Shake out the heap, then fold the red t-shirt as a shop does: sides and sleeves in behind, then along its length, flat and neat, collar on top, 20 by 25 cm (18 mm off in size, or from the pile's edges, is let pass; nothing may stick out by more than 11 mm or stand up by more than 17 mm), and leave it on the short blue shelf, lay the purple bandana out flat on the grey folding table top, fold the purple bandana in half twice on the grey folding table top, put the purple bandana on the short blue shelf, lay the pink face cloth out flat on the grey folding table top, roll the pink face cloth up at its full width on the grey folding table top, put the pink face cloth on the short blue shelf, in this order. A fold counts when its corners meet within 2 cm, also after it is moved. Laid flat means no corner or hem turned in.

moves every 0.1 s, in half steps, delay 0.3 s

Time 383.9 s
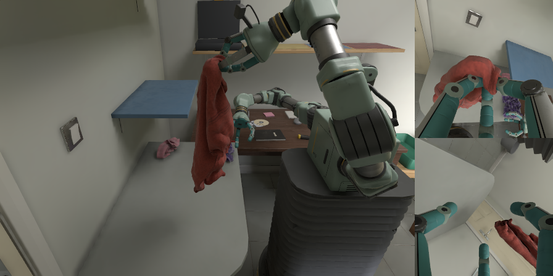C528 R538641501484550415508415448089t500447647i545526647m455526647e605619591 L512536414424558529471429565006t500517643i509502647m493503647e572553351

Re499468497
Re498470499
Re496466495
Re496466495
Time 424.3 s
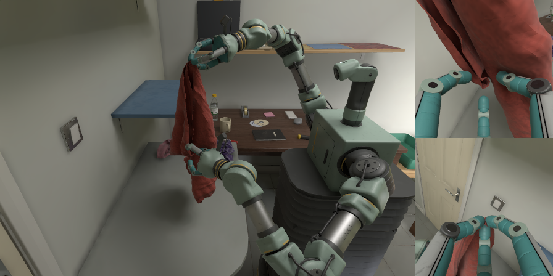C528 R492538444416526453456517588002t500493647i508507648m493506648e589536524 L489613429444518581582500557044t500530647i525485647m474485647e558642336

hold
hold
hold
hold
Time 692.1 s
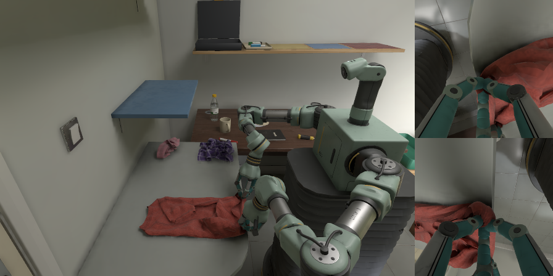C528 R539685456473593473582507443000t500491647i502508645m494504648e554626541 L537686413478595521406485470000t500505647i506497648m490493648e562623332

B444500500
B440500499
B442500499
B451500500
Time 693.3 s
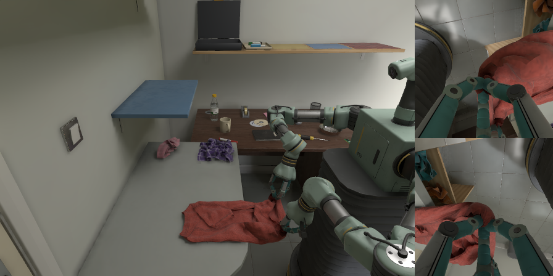C528 R576685453474593473582507443000t500491647i502508645m494504648e592627539 L574686411478595522406485470000t500505647i506497648m490493648e600624330

hold
hold
hold
hold
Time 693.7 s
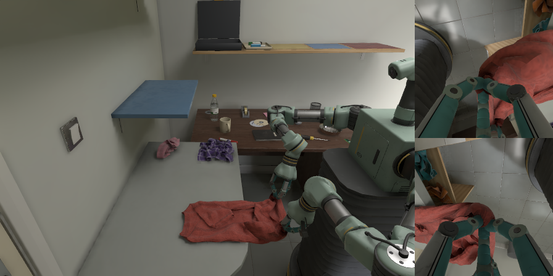C528 R577685453473593473582507443000t500491647i502508645m494504648e592626539 L575685411477595522406484470000t500505647i506497648m490493648e600624329

hold
Li469517473m532520473
Lt500492495i484508487m518512487
Lt500529505i520487503m482491502
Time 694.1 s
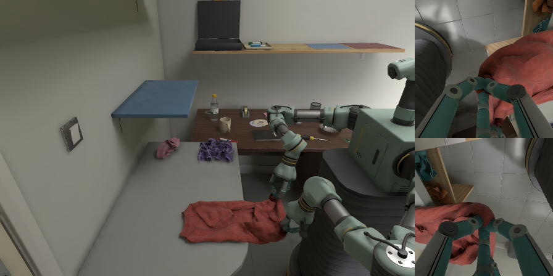C528 R577685453474593473582507443000t500491647i502508645m494504648e592626539 L574686411478595522406485470000t500505647i506497648m490493648e600624329

Lt500562502i551469501m455475501
Lt500562500i553468501m446469498
Lt500537496i541476496m460477496
Lt500517496i519489495m482489495
hold
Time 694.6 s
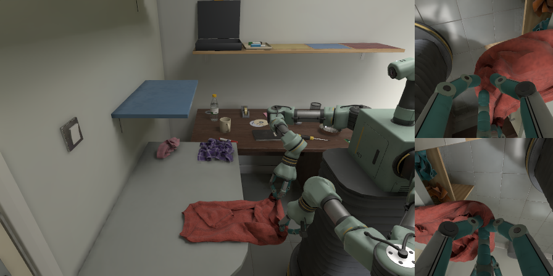C528 R577685453474593473582507443000t500491647i502508645m494504648e592626539 L575686411478595522406485470043t500533652i523487651m475486650e600624329

hold
hold
Lt500499500
hold
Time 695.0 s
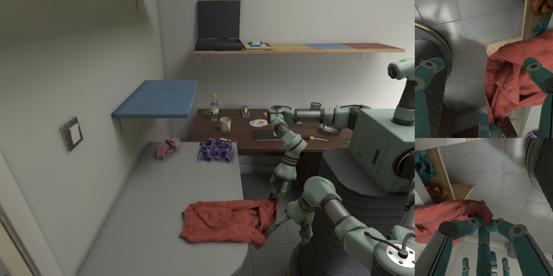C528 R577685453474593473582507443000t500491647i502508645m494504648e592626539 L575686411478595522406485470130t500573647i563464647m437463647e600624329

hold
hold
hold
hold
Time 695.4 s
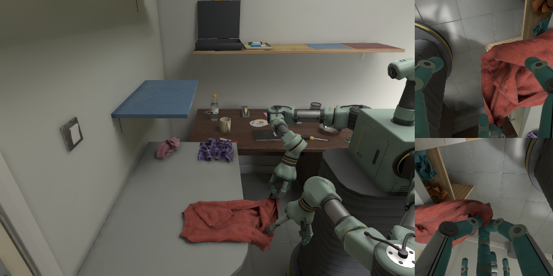C528 R577685453474593473582507443000t500491647i502508645m494504648e592626539 L575686411478595522406485470131t500574647i563463646m437463646e600624329

L502496501
L500482496
L497464489497502501500
L487436482495506504500
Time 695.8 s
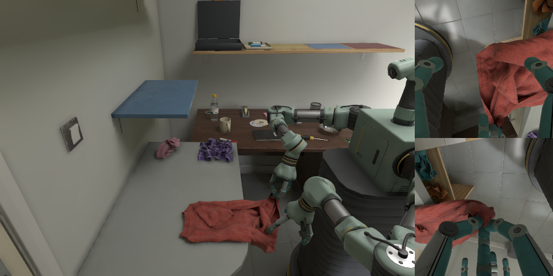C528 R577685453474593473582507443000t500491647i502508645m494504648e592626539 L575686411478595522406485470131t500573647i564463646m437463646e600624329

L475418479493508505500
L451414489489512503500
L429424505485512499500
L410440519485514499500
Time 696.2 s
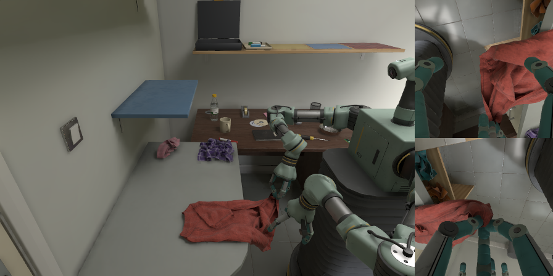C528 R577685453474593473582507443000t500491647i502508645m494504648e592626539 L574682410477595521406484471131t500573647i564463646m437463646e601621328

L402452526486512497500
L398464529486512497500
L397474530486512497500
L398486533487512495500
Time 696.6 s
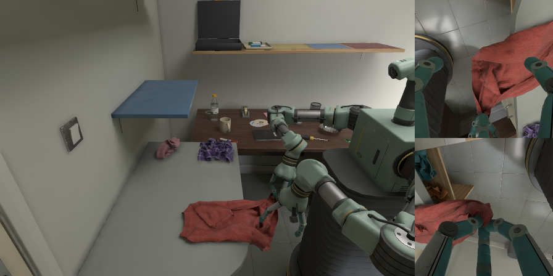C528 R577685453473593473582507443000t500491647i502508645m494504648e592626539 L563668409478596516404481479131t500573647i564463646m437463646e597611332

L396496537488514493500
L398508540489514492500
L400520541489514492500
L404530543490514490500
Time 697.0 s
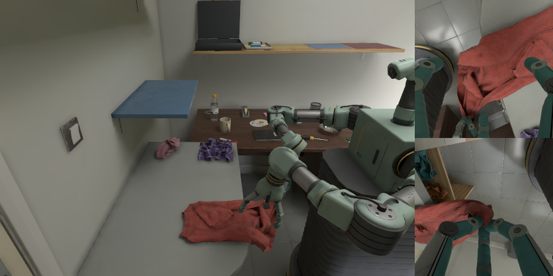C528 R577685453474593473582507443000t500491647i502508645m494504648e592626539 L546664413481598510402483488131t500573647i564463646m437463646e589606345

L406540542488516489500
L415554538491514488500
L425566532493514492500
L445568522497510494500
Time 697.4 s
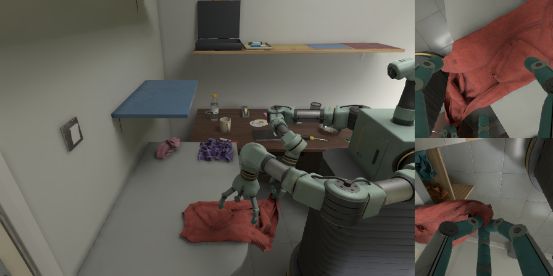C528 R577685453474593473582507443000t500491647i502508645m494504648e592626539 L531666419487599505401488496131t500573647i564463646m437463646e580605363

L463558514497506496500
L481536506
L495518502500502500500
hold
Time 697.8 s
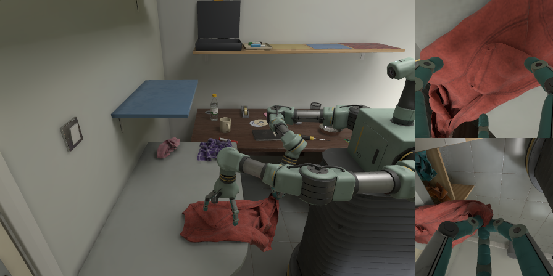C528 R577685454474593473582507443000t500491647i502508645m494504648e592626539 L516675426495600501400495505131t500573647i564463646m437463646e576611385

hold
hold
hold
hold
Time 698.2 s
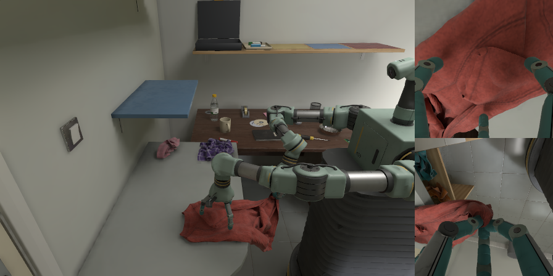C528 R577685454473593473582507443000t500491647i502508645m494504648e592626539 L512682427497600500400497507131t500573647i564463646m437463646e575615391

hold
L504496497
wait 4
L504500500
L504502500
L504508500
L504510497
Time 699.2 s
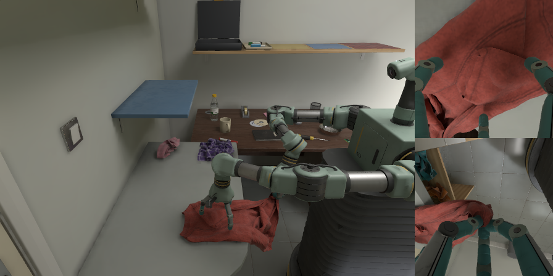C528 R577685454474593473582507443000t500491647i502508645m494504648e592626539 L512682427496600500400496507131t500573647i564463646m437463646e575615391

L504512497
L504512497499498497500
L504512500
L504512500
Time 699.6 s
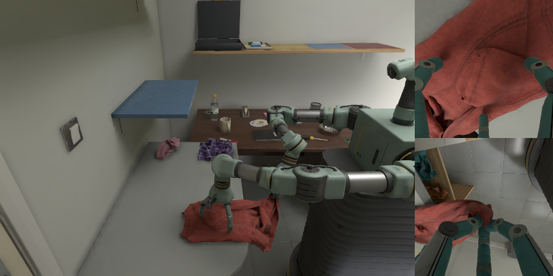C528 R577685454474593473582507443000t500491647i502508645m494504648e592626539 L512683427496600500400496507131t500573647i564463646m437463646e575616391

L504512500
L503512499
L503512499
L503510499m500501500
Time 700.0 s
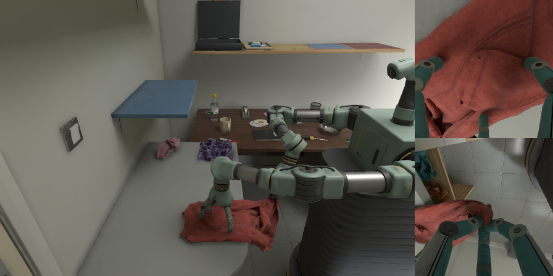C528 R577685454474593473582507443000t500491647i502508645m494504648e592626539 L512686427498600500400498506131t500573647i564463646m437463646e575618393

L505506498
L505502498500500500500
Lm500501501
hold
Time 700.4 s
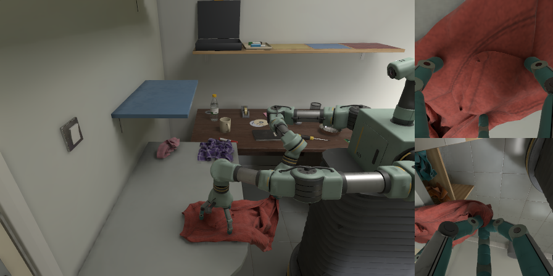C528 R577685454474593473582507443000t500491647i502508645m494504648e592626539 L512689427498600500400498507131t500573647i564463646m437463646e575619394

hold
R500510496499498502500 Li499500501
R500524488497496505500
R496544482495492509500
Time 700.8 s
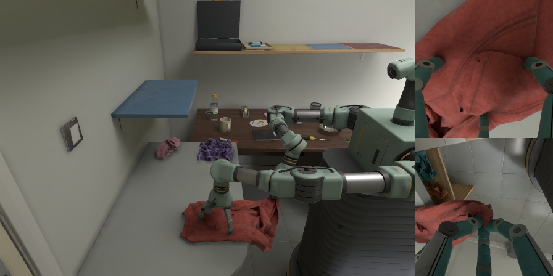C528 R577685454473593473582507443000t500491647i502508645m494504648e592626539 L512689427498600500400498507131t500574647i564463646m436463647e575619394

R491556475493490512500 Lt500499499
R487566474492490514500
R484568475491490516500
R480568478490490515500
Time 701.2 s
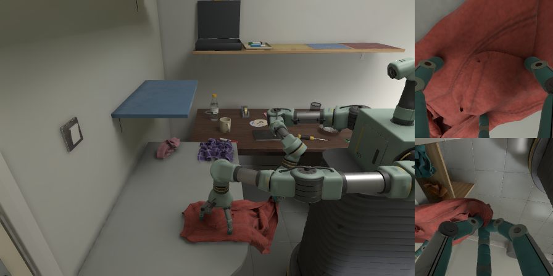C528 R576688452472592471583508445000t500491647i502508645m494504648e593629539 L512689427498600500400498507131t500574647i564463647m437463647e575619394

R475566479488490514500e523564504 Lt500500501i499500500
R469566481486490513500e527562505
R466564484484492512500e528560506
R460562485483492514500e529560505 Li499500499
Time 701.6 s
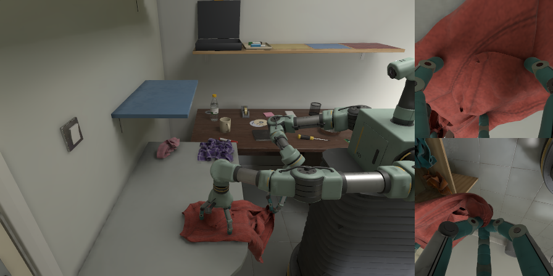C528 R573701447466587464586513450000t500491647i502508645m494504648e595640538 L512689427498600500400498507130t500573646i564463647m436463647e575619394

R459558487486494513500 Lm501501500
R462548491489494512500
R470536493491496509500 L503500499i499500500
R482520495
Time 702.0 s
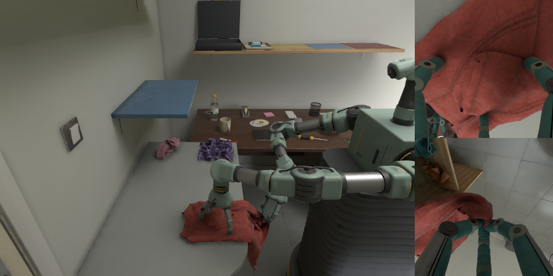C528 R566712444462581455587515453000t500491647i502508645m494504648e599650538 L512689427498600500400498507130t500573647i563463646m436463647e575619394

R492508498 Li499500501
hold
Li499501501
hold
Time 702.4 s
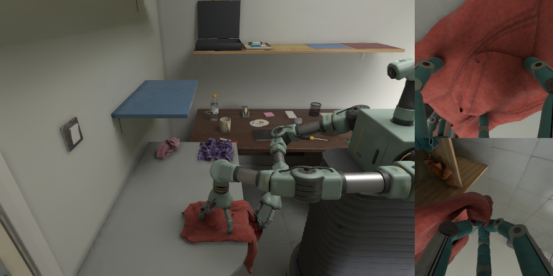C528 R561718443460577450587516454000t500491647i502508645m494504648e602657538 L512689427498600500400498507130t500573647i563463646m437463646e575620395

hold
hold
Lt500501500
R501498498 Lt500501499
